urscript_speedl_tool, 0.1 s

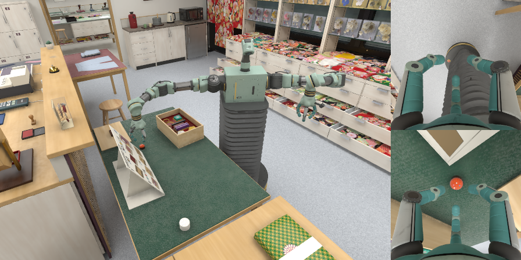R -397 890 1291, -1 100 0, -70 -1 71, 50, tips 0 -32 146, 31 18 146, -28 16 147. L 646 771 1290, 1 100 0, -46 0 -89, 50, tips 0 33 146, 28 -17 147, -29 -16 146. Base. Camera 972, -2 55 84, 100 4 0

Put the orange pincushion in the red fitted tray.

speedl(in_tool([0.002, -0.002, 0.142, 0.05, 0.02, 0.00]), a=5) # right
rq_move(166) # right
set_thumb([0.000, 0.000, 0.000]) # right
set_index([0.000, 0.000, 0.000]) # right
set_middle([0.000, 0.000, 0.000]) # right
speedl(in_tool([0.000, 0.000, 0.000, 0.00, 0.00, 0.00]), a=5) # left
rq_move(165) # left
set_thumb([0.000, 0.000, 0.000]) # left
set_index([0.000, 0.000, 0.000]) # left
set_middle([0.000, 0.000, 0.000]) # left
set_base([0.000, 0.000, 0.00])
